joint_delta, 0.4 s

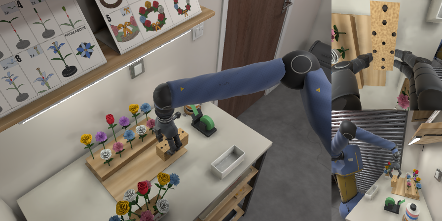R joints 119 9 -119 82 -70 30 -30, 852 47 158, 1 0 -100, -98 -21 -1, 50, tips 0 -46 176, 15 27 178, -15 27 178. Torso joints 614. Base. Camera 176 380 1156, 62 -31 -72, -50 -86 -6

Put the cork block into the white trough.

R534592517633486481540485t500525495i500481494m500481494 B500500500
